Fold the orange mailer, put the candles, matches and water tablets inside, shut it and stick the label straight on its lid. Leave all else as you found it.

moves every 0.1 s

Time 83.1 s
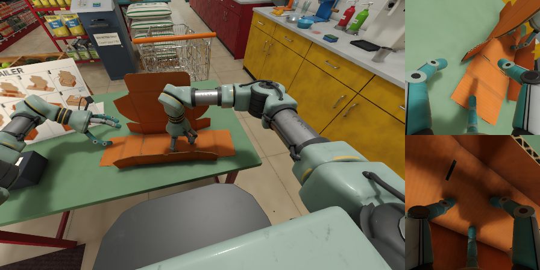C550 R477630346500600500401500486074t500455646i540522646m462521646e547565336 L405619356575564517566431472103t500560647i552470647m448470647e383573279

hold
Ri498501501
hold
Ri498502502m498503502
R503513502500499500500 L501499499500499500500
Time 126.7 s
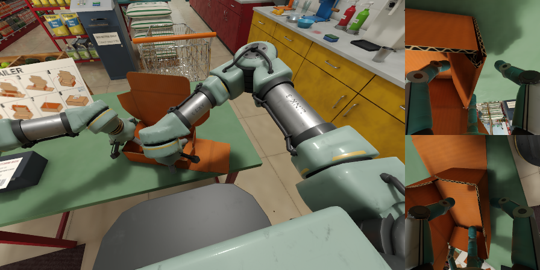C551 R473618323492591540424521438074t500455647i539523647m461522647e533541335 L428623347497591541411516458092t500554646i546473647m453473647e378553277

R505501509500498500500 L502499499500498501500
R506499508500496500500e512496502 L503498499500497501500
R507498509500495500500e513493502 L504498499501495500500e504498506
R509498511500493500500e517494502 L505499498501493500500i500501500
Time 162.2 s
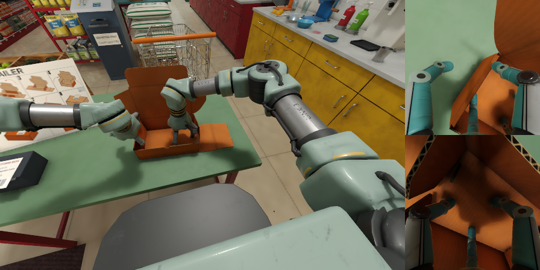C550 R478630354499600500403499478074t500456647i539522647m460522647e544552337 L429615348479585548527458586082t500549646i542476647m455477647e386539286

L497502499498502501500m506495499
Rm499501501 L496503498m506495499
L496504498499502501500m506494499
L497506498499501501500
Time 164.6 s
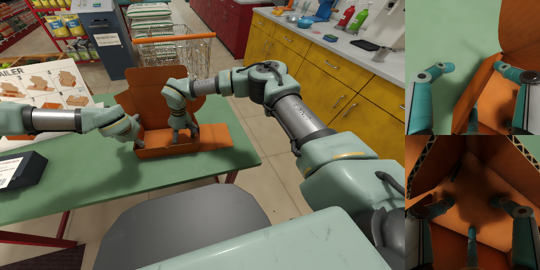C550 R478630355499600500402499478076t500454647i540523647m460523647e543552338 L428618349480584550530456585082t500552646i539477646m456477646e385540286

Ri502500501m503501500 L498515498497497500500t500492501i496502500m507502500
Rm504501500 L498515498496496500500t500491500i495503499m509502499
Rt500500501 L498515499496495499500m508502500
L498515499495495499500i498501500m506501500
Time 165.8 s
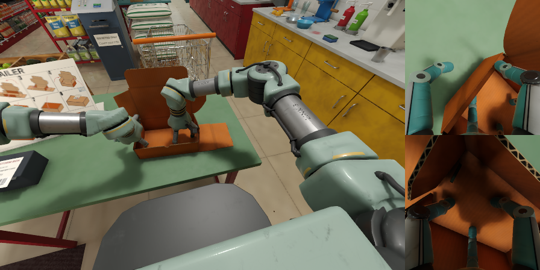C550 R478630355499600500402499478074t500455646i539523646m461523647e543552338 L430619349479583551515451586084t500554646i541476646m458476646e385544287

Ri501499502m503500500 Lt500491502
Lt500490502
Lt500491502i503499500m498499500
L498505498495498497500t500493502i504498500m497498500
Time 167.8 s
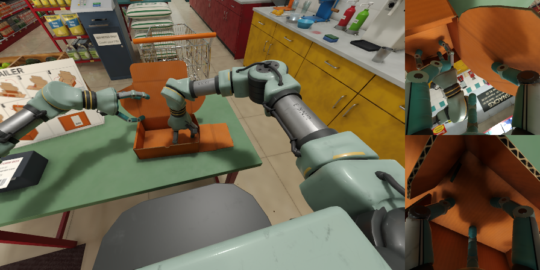C550 R478630354499600500403499478074t500455647i539522646m462522647e544552337 L440592366575546547446500584085t500548646i546474646m455474646e375568271

L479492478t500506501
L467491472500502500500t500507501
L456494477500505500500
Rm499501501 L449498486499507500500t500504500
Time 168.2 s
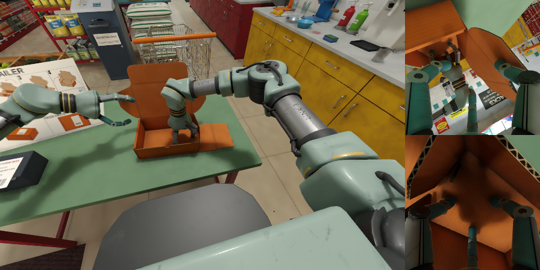C550 R478630354499600500403499477074t500455647i539522646m462522647e544552337 L430590358576546546448500586089t500554647i546474646m455474646e369566263

Rm499501501 L447500491499508501500t500502500
Rm498501501 L460499494500506500500t500501500
Ri499501502 L479498497
Rm498502501 Lt500498499
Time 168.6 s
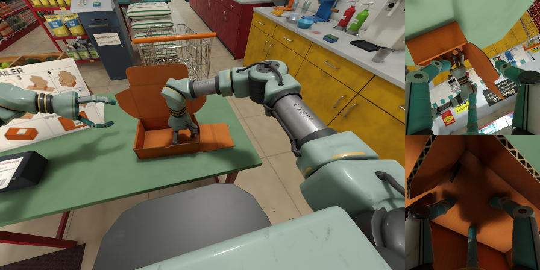C550 R478630354499600500403499477074t500455647i539522646m462522647e544552337 L414590355579546540455500589090t500555647i546474646m455474646e368565261

hold
Lt500498500
hold
hold
L499516507501504498500
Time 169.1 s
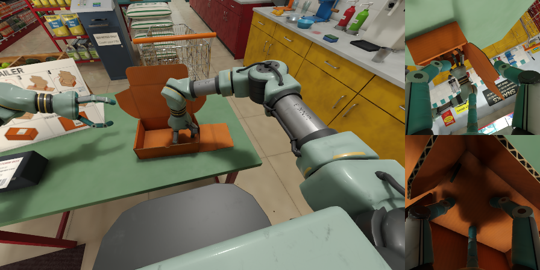C550 R478630354499600500403499478074t500455647i539522647m462522647e544552337 L414590356579546540455500589089t500553647i546474646m455474646e368565261

Rm497502500 L496532514502508496500
Rt500499499 L497542518502511495500
Ri500501501 L509528513502509496500
Ri500502501 L524512504501506498500
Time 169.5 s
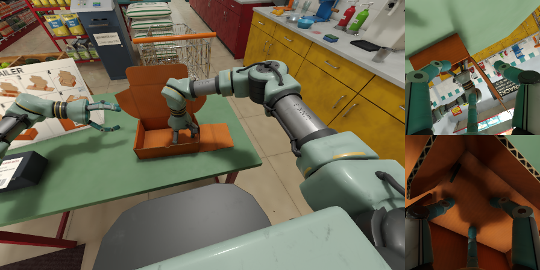C550 R478630354499600499403499478074t500454646i539522647m461522646e544552337 L415602360586540531466500594089t500553647i546474646m455474646e377570272

L528500491500504500500
Rt500500501 L522497481500503500500
Rm498502501 L513496473500503500500
Rt500500501m498502502 L510497468500504500500
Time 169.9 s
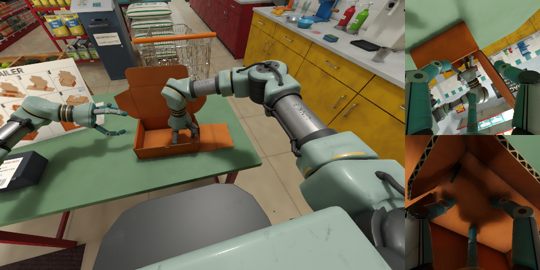C550 R478630354499600499403499478074t500455646i539523646m461523646e544552337 L422601354587541527470500595089t500553647i546474646m455474646e374572268

L513498468500504500500
L520500471t500498500
Rt500501500 L528500480500498500500
L535498489500493500500t500496500
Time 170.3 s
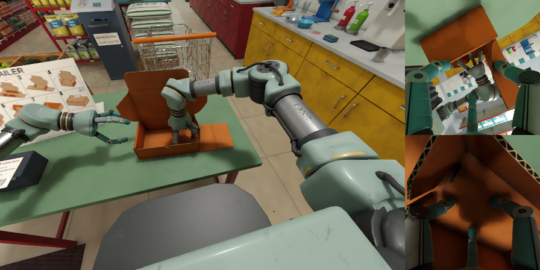C550 R478630354499600500403499478074t500454647i539522646m461522647e545552337 L428602345587541526471500596090t500554647i546474646m455474646e370574259

L538495498500489500500t500496500
Ri500502501 L538494506500487500500
L535493513500486500500
Rm497502501 L533493519500486500500e505496513
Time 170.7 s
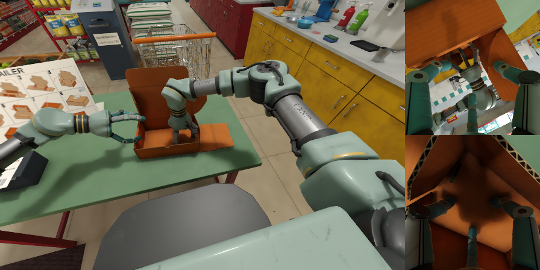C550 R478630354499600500403499478074t500455647i539523646m461523647e545552338 L440600346582541540456500590088t500552646i546474646m455474646e368575256

L528495525500488499500e508495519
Rt500501500 L523498528501491500500e512497524
Ri501502502 L516501526501494500500
L510503522t500501500
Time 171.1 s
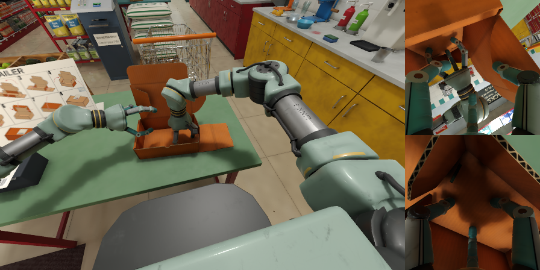C550 R478630354499600500403499478074t500455647i539523646m461523647e544552337 L449600357576540551444500583087t500550646i546474646m455474646e371574263

Ri501501502 L506504516500498500500t500502500
L504503512t500503500
L503502508
L502501505t500504500
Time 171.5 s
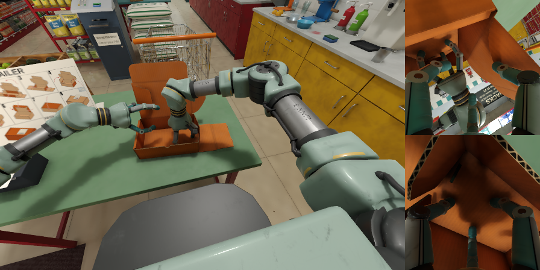C550 R478630354499600500403499478074t500455647i538523647m461523647e544552338 L449601360575540552443500582086t500549646i546474646m455474646e374574267

Lt500505500
Rt500501500 L502501502t500506501
Lt500507501
Ri502502501 Lt500507501
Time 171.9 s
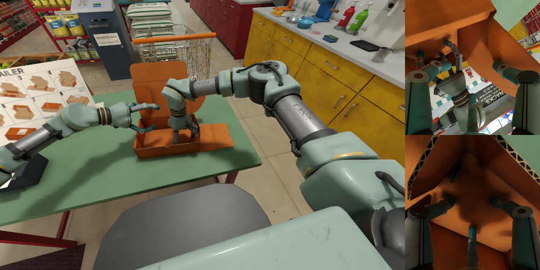C550 R478630354499600500403499478074t500455647i538523647m461522647e544552338 L449601361575540552443500582087t500550647i546474646m455474646e374575268

L500499497
L497498490499502500500t500507500
L490495477499505500500
L483492465500509500500t500506500
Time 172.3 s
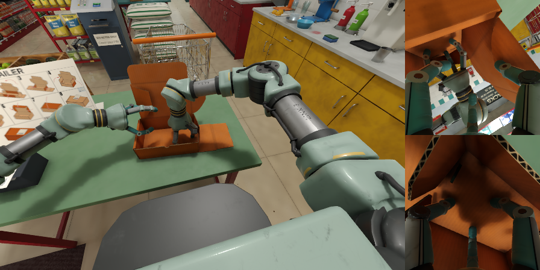C550 R478630354499600500402499478074t500455647i539523646m461523647e544552337 L447600356577541549446500584090t500555647i546474646m455474646e372574265

Ri502501501m497501501 L473493461500513500500
L466496463500517500500
Ri503501502 L459497469500517500500t500500501
L457496475500514500500t500496500
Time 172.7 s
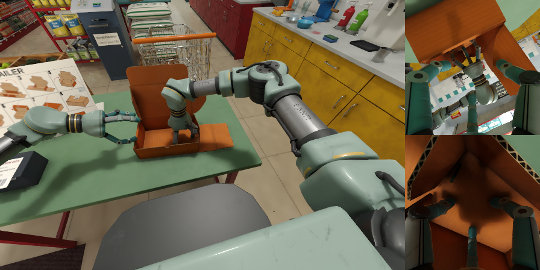C550 R478630354499600500403499478074t500455647i539523646m461523647e544552337 L435599342585541534463500593091t500557647i546474646m455474646e367573255

L469496484500509500500
L485497493
hold
hold
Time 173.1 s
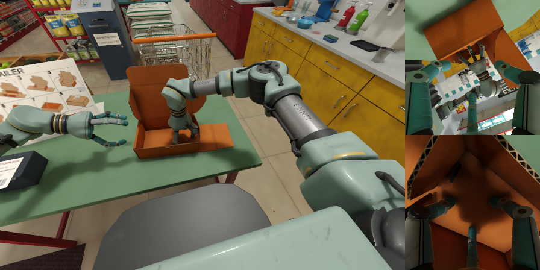C550 R478630354499600500403499478074t500455647i539523647m461522647e544552337 L429598339587541529468500595089t500553647i546474646m455474646e366572253

Lt500499500
R502508499t500497500i506503501m494503500 Lt500497500i497502500m503502500
R500496498t500490500i513506501m488507500 Lt500495500i495503500m505503500
R497481498t500488500i514507500m486508500
R495465497t500493500i514507500 Lt500495499i496502500m504502500
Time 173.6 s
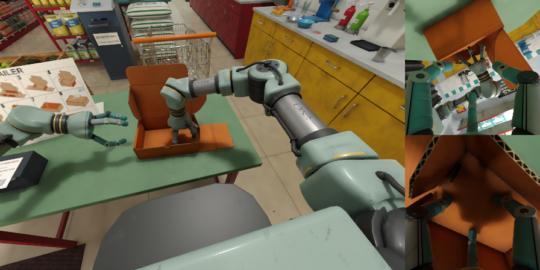C551 R478629353500600500403500478093t500447647i548527648m452528647e544550337 L429598339587541529468500595080t500549647i542476646m459476646e366572252

R496453498t500499500i501501499m500500499 Lt500498500i497502500m503502500
R500450497i496499500m504498500 Lt500490499i487507498m513507498
R504452498501498500500i495498500 Lt500497500i496502500m503502500
R511462499502481502500 Lt500500501i502499501m497499501
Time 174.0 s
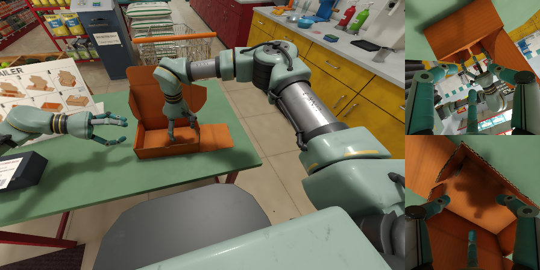C550 R477612353500600501403500477095t500446647i548528647m452528647e545539336 L429598339587541529468500595063t500542646i533481646m467481645e366572252

R519474499505460504500 Lt500503500i506497501
R525483498507445504500m501499500 Lt500502500
R527486497509441503500 Lm499499500
R527487497510440502500
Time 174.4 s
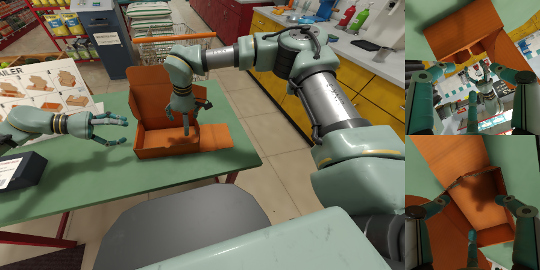C551 R483604353494600506426500433093t500446647i547527647m453527647e557532335 L429598339587541529468500595073t500545646i539478647m461478647e366572252

R527488498511440501500
R528491500513441500500
R529493502514441499500
R530496502516442498500e536493490
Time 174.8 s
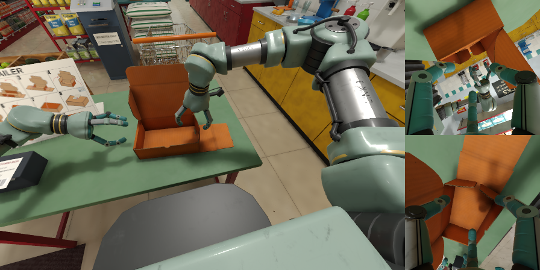C550 R494600353485598514502515401093t500446647i547527647m453527647e571528333 L429598339587541529468500595073t500545647i539478647m461478647e366572252

R529496503517443497500 L503498498499499500500
R526497502516450496500 L511492490490495505500e495483499
R522497501514457496500 L520484481479490510500
R519498501513463496500 L528478474472487514500
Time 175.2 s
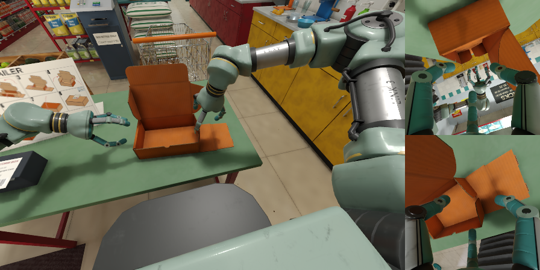C551 R503599354477595521562531428093t500446647i547527647m453527647e584526328 L432596336583549528463509592073t500545647i539478647m461478647e364566251

R519498501513466495500 L531478475470484515500
R518498501513467495500 L534479480471481515500
R518498502513467495500 L535479484472479516500
R519498502515463494500e520497489 L535483496471476518500
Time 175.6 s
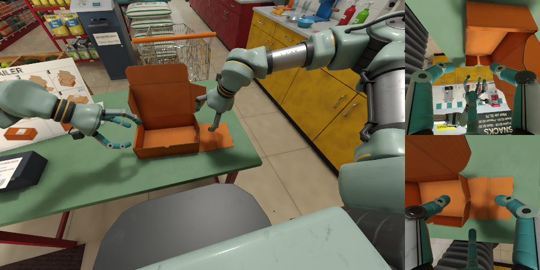C550 R509598355472593526587536467093t500446647i547527647m453527647e592525325 L443589328565572523440531574073t500545647i539478647m461478647e365551257

R524499503519457492500e524498486 L533492522469469522500
R527500504523451490500e528498483 L530504547468461527500
R529502506525448489500e531502481 L526518559470456531500
R528503507527447488500e532511481 L520532552476456531500
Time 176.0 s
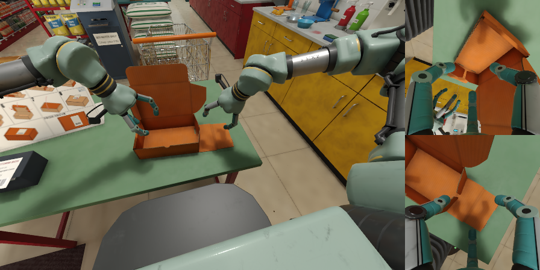C550 R517599357466589531594528522093t500446647i547527647m453527647e602525319 L452589338536593512411530534074t500545647i539478647m461478647e386534285

R527505507528448487500e533520481 L512549532484463527500
R526506506530449485500e531523481 L505560513491473520500
R524507507531450484500e528522481 L499563501496486511500
R522509507532451483500e525524482 L498559499
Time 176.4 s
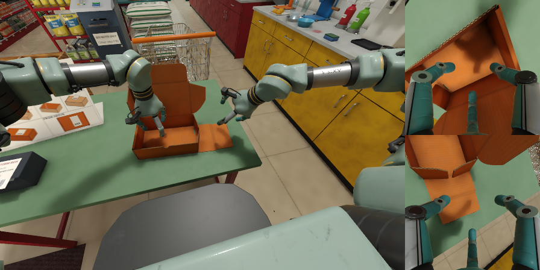C551 R527601360457582538553489584093t500446647i547527647m453527647e613532310 L454610349500600500401500487074t500545647i539478647m461478647e406537299

R520514507533452482500e521524484 L498553498500499500500
R516518506535453481500e518525486 L500544499
R509523504536454480500e511522492 L500531499
R503525501536456480500e506523496 L500520499
